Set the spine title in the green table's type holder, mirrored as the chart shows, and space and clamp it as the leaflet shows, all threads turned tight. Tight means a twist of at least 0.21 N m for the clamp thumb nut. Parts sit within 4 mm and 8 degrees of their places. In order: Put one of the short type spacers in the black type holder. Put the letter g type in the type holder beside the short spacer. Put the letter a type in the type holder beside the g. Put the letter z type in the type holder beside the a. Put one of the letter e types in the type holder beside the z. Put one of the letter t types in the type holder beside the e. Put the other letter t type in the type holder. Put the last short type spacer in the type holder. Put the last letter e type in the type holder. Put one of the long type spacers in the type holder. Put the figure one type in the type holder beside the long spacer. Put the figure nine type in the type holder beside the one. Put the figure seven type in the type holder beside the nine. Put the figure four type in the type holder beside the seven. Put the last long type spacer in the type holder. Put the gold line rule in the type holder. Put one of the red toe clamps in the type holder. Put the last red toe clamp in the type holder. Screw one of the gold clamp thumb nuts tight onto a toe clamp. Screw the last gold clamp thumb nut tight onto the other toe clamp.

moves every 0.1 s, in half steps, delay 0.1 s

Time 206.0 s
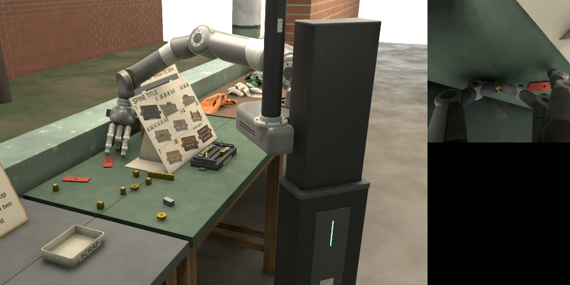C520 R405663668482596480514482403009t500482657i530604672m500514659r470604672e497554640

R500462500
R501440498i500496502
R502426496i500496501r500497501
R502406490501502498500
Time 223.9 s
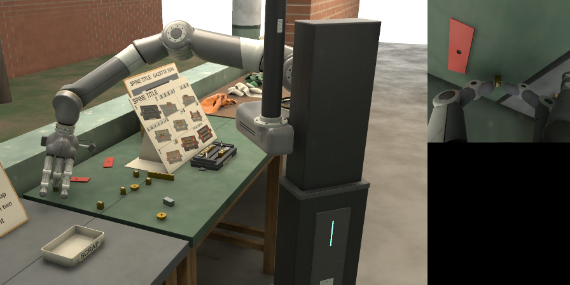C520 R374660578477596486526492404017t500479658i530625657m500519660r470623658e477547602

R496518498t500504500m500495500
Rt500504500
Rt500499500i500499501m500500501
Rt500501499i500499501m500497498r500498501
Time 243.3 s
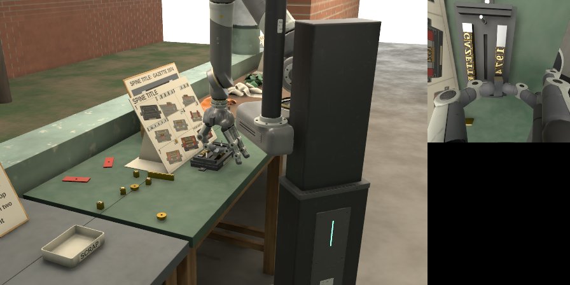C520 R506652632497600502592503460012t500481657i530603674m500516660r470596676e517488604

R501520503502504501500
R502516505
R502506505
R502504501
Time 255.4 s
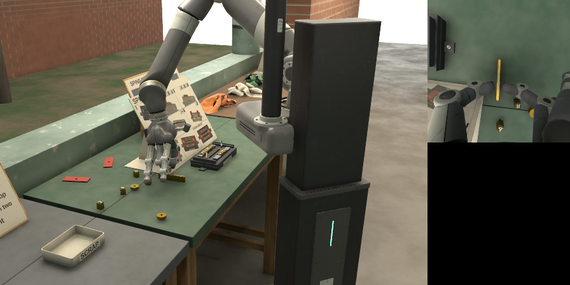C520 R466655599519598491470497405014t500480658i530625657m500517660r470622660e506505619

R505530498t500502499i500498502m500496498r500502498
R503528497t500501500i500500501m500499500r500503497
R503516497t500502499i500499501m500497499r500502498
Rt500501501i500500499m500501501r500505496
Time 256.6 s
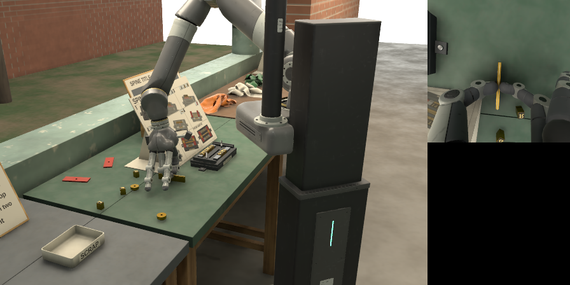C520 R467661598519598491470497405001t500486658i530622659m500511660r470624657e503509620

Rt500514490i500493506m500478484r500492506
Rt500515491i500494504m500477485r500492506
Ri500495503r500492506
Ri500495503r500492505
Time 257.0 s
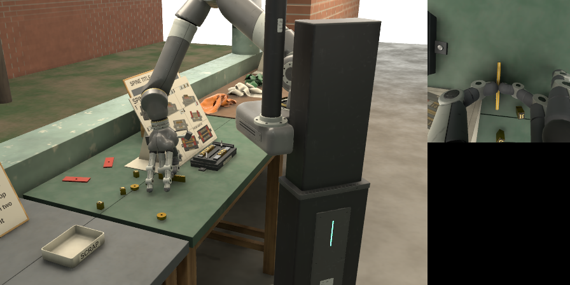C520 R467661598519598491470497405000t500487657i530612667m500509659r470614665e503509620

Ri500492505m500477484r500492505
Ri500492505r500492505
Ri500493504r500492505
R500498500r500492504
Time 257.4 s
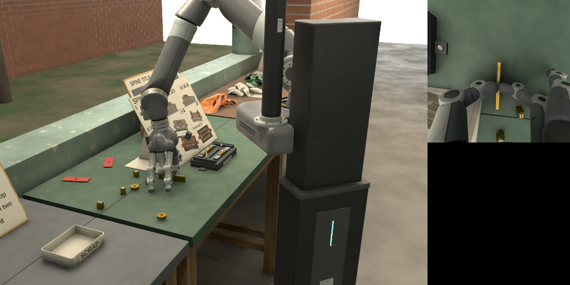C520 R467661598519598491470497405000t500487658i530603673m500509660r470605671e503509620

R500492500i500497501r500493504
R500478500i500497501r500493503
R502462501500498500500i500496501r500495502
R508442508500492500500i500496502
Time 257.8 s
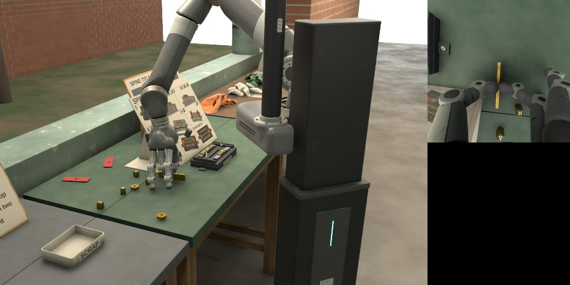C520 R467658598519598491470497405000t500487658i530599675m500509660r470596676e504507620

R515428520500482500500
R536436548500458500500
R557452575501434498500
R569472588499422497500t500516488i500499500m500480486
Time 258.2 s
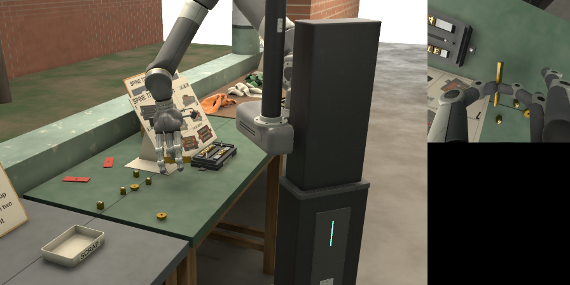C520 R473644606520598496494497400000t500486659i530596676m500507659r470594676e514497619

R573488594499418497500
R574498595500416500500
R575502593502416501500
R572504590503418499500
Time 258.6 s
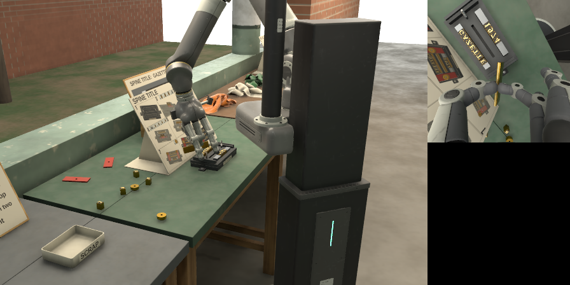C520 R489642627519598508555496416000t500486659i530595676m500507659r470594676e528491624

R565508582503426499500
R550518565501444498500
R534526543500462500500
R518526523502478501500
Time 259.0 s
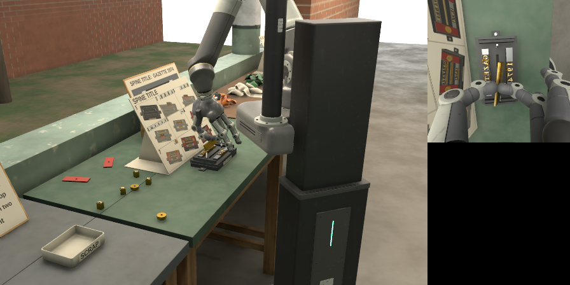C520 R502645643513598516588496453000t500486659i530595676m500507659r470594676e537489627

R509522508502490501500t500516487m500480487
R503516503
R501514503
hold
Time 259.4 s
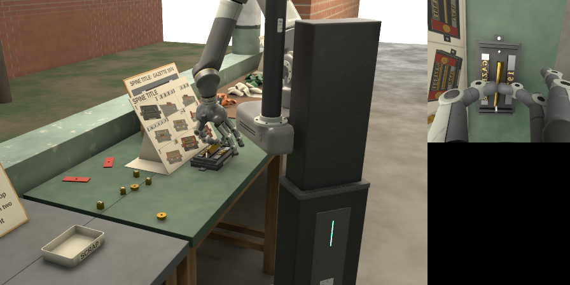C520 R504650646511598518591497460000t500486659i530595676m500507659r470594676e536491629

hold
hold
Rt500517487m500481488
R500500500
hold
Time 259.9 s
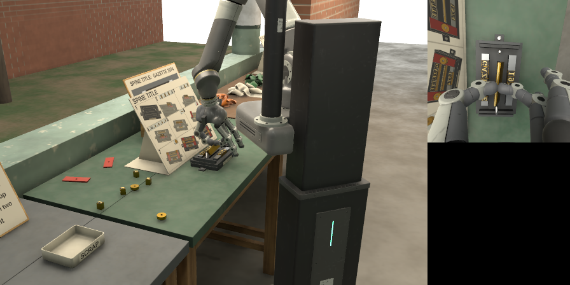C520 R504650646511598518591497459000t500486659i530595676m500507659r470594676e535492630

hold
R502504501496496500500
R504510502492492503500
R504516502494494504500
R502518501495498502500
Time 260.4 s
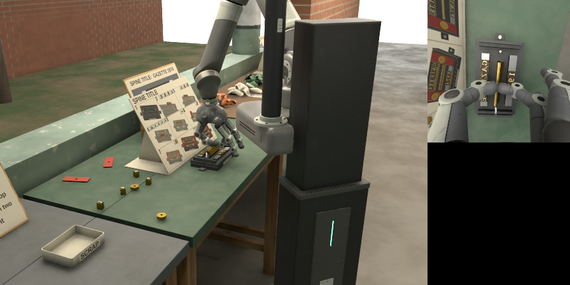C520 R504651646510598515593497462000t500486659i530595676m500507659r470594676e536493632

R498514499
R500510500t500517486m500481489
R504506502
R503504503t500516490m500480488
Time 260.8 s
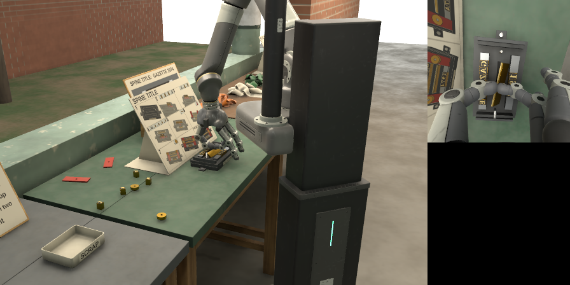C520 R504655646509599513593497463000t500488658i530595676m500505657r470594676e536495634

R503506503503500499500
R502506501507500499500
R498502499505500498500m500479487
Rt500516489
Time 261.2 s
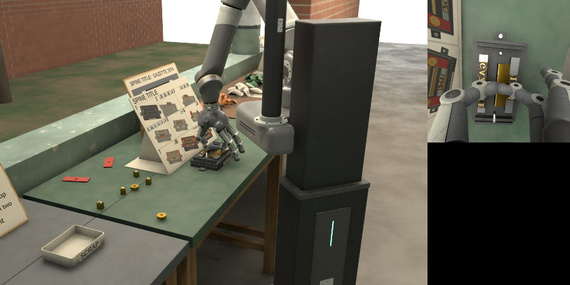C520 R504656646509598515593497463000t500488658i530595676m500505657r470594676e534496634

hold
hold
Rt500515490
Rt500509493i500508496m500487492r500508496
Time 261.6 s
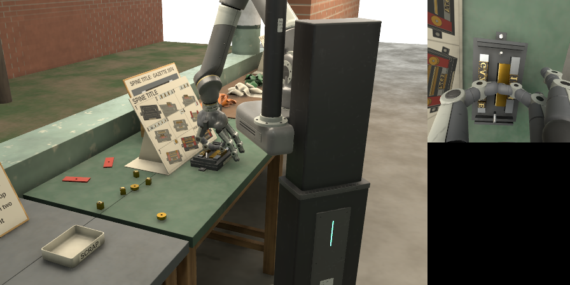C520 R504656646510598516593497463000t500489658i530595676m500505658r470594676e533496633

Rt500498498i500520489m500502499r500517491
Rt500491499i500522487m500513502r500523487
R500502500t500490500i500519487m500514503r500517489
Ri500513490r500513490
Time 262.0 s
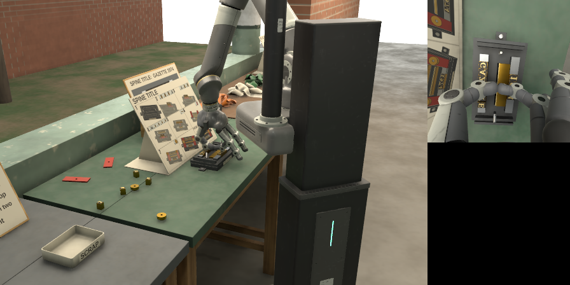C520 R504656646510598516593497463000t500486657i530612667m500509657r470611668e533496633

Rm500504501r500505496
Rt500496502m500502501r500508493
Rr500504497
Rt500497503
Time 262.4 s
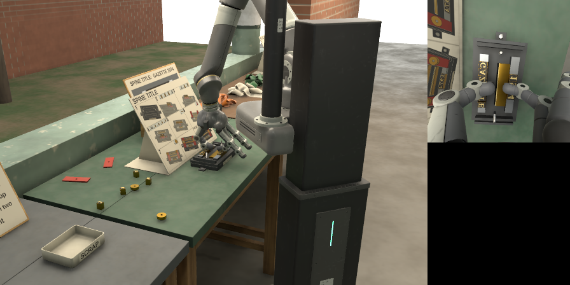C520 R504656646510598516593497463014t500480656i530625657m500518659r470623659e533496633

Rt500498503m500501502
Rm500500502
Rt500499503
hold
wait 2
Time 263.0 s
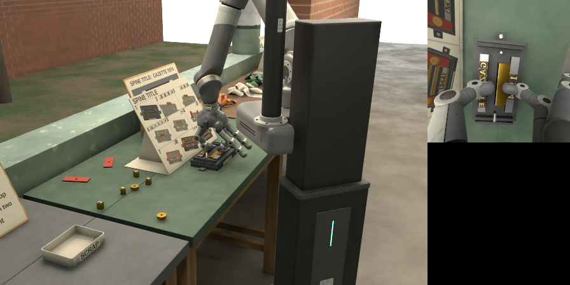C520 R504655646510598516593497463013t500481658i530625657m500517661r470625657e533495633

R502488501t500498502
R500470500500504500500t500495502m500503500
R498458499499520502500t500497499
R498458499496542505500m500503499
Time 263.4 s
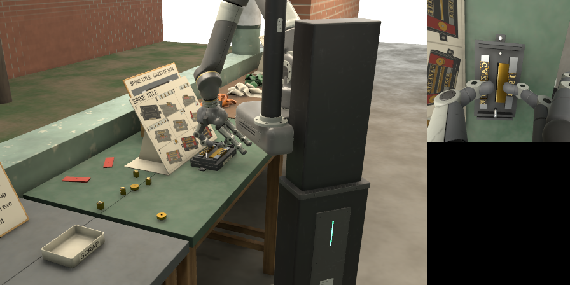C520 R504651646510598516592497460018t500478660i530625657m500519661r470625657e536493631

R497474503494568508500t500496498m500505499
R494488504495588511500t500498499m500503499
R491494505497594512500t500493500m500507500
R494494504499594513500t500497500m500503500
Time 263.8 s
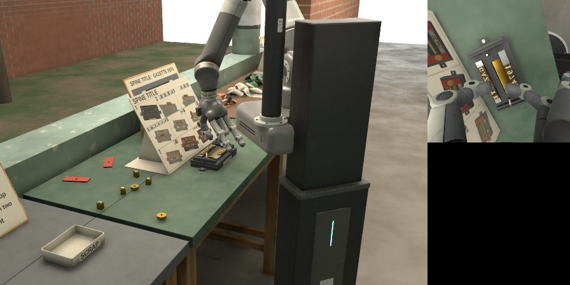C520 R503646647509599507556501417025t500475658i530625657m500523660r470625657e541490630

R495494502503594512500t500491501m500508500
R496496500504590511500t500497500m500502500
R496498500504578511500t500492501m500508501
R495500502505564509500t500498500m500502500
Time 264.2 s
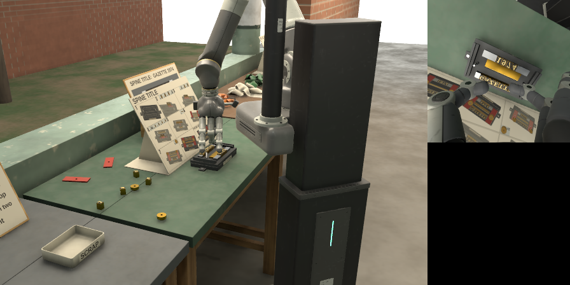C520 R502645647504600505488505401037t500469658i530625657m500529660r470625657e541488628

R498506499505544504500t500494502m500506502
R499510497502524501500
hold
hold
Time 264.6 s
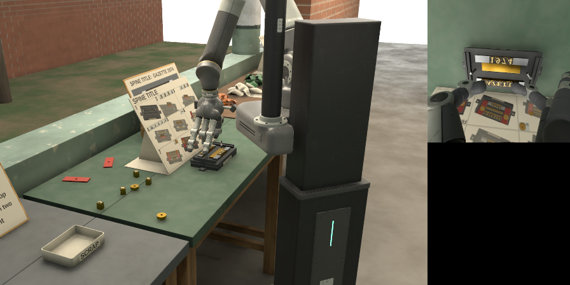C520 R501646647503600506459507409049t500463660i530625657m500535662r470625657e538488625

hold
R500500500
hold
hold
hold
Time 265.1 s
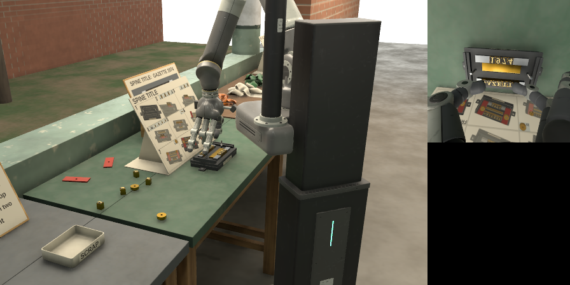C520 R501646647503600506460507409050t500462660i530625657m500536662r470625657e537488625

R502492505t500498503m500504506
R504484511t500497504
R509484515t500490514m500510514
R508490517499500502500t500484513m500512509
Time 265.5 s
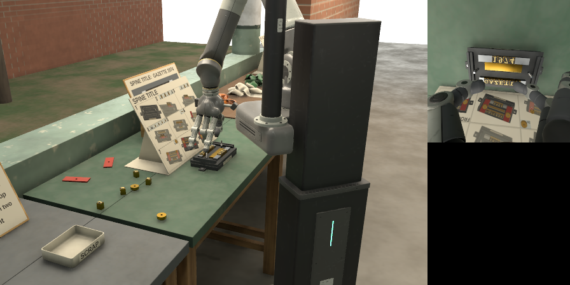C520 R502644648503600506460507409057t500460664i530625657m500540668r470625657e539487625

R507496518497500503500t500480509m500518507
R507500518
R507500518497500501500
R507500518497500501500
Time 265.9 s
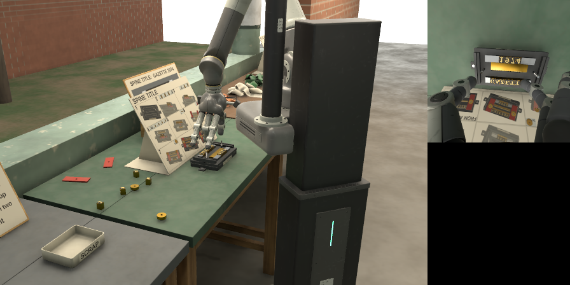C520 R503643652502600504460505408097t500439676i530625657m500559678r470625657e543487627

R508500517497500501500t500499500
R508500517497500501500
R508500517497500501500
R508500517497500501500
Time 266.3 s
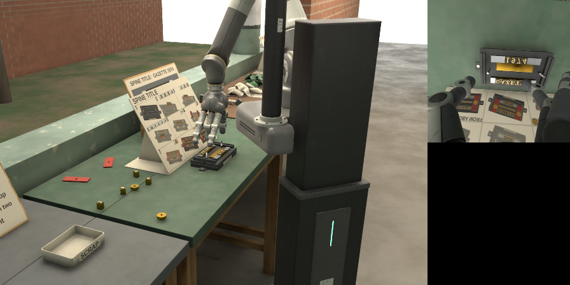C520 R505643656501600502460503408100t500437676i530625657m500560678r470625657e547488630

R509500519497500501500
R508502517497500501500
R506506511
R503510508
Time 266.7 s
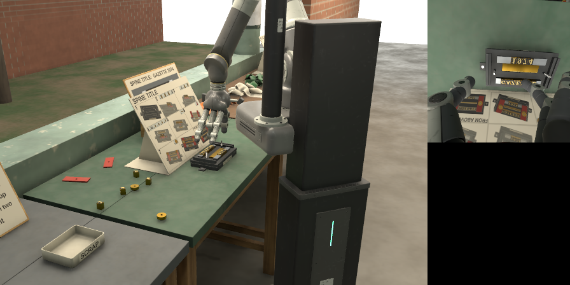C520 R507644660500600500460500408100t500437676i530625657m500560678r470625657e550489633

R502512505
R500512504
R501512503
R503510503
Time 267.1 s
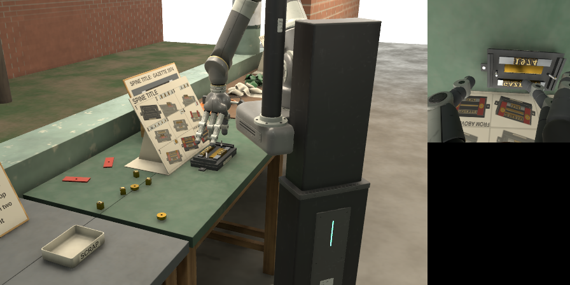C520 R507646661500600500460500408100t500437676i530625657m500560678r470625657e550491635

R501506503
R501504503
R500502500
hold
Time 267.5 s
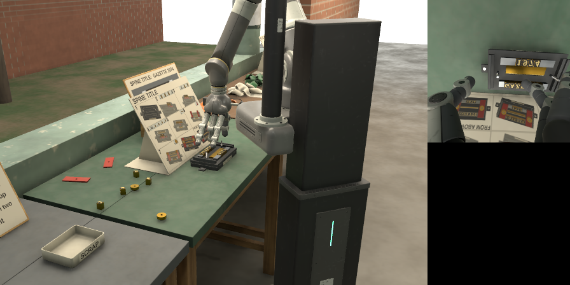C520 R508648662500600500460500408100t500437676i530625657m500560678r470625657e549492636

hold
hold
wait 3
R499508497
R500514496
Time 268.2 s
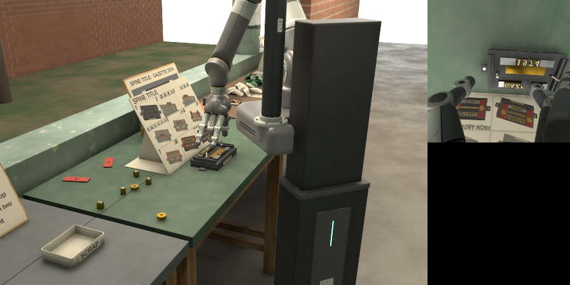C520 R507648661500600500460501408100t500437676i530625657m500560678r470625657e549492636

R500518496
R501518498499502502500
R500514500
R500510500500500500500
